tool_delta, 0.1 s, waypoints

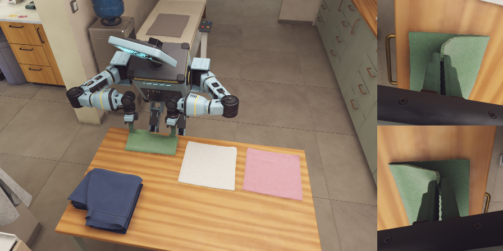R -343 1168 1176, -2 98 -21, 1 21 98, 5. L -92 1167 1141, -1 98 -22, -23 -22 -95, 3. Base. Camera 2033, 0 69 72, 100 0 0

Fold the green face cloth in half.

R497523532504501493502 L497476532496501507497 B500500500
